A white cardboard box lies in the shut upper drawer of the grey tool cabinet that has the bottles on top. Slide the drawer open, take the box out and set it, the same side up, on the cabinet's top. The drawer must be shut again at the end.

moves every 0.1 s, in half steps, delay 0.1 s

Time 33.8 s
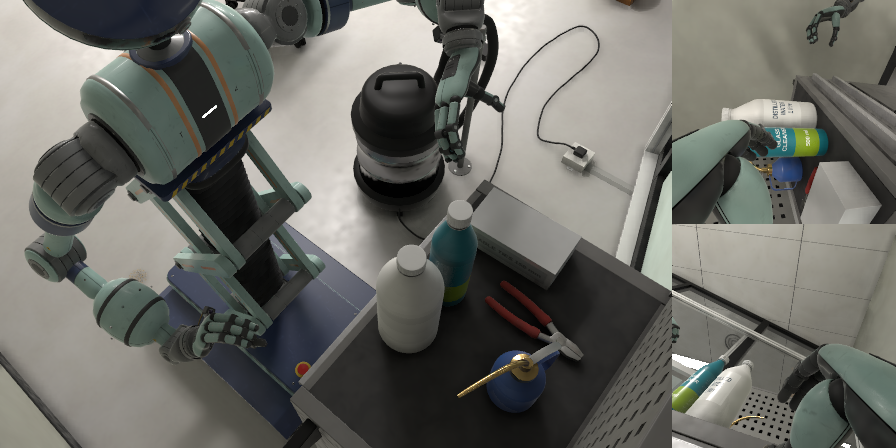C558 R443756343597491476492400502044t515517624i521576625m504576625r488578622e331761393 L542702410552568448566507575096t515526615i521381616m504381617r487380613e521708522

hold
hold
hold
hold
hold
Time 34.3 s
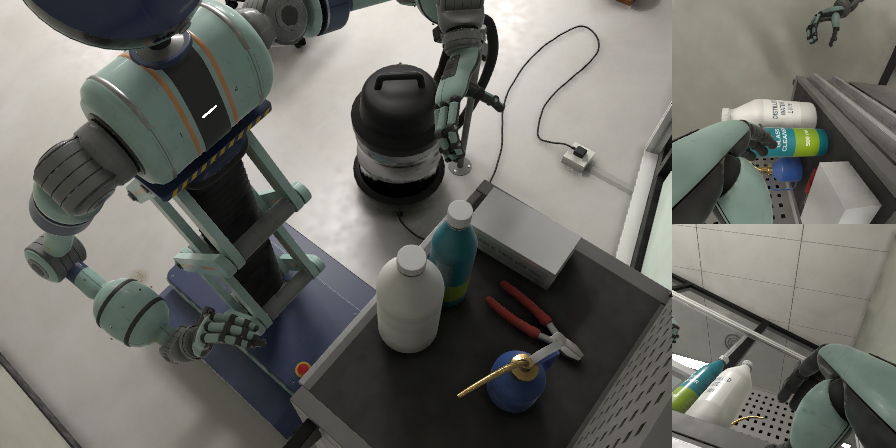C558 R443756343597491476492400503044t515517624i521576625m504576625r488577622e331761393 L542702410552568448566507575096t515526615i521381616m504381617r487380613e521708522

done
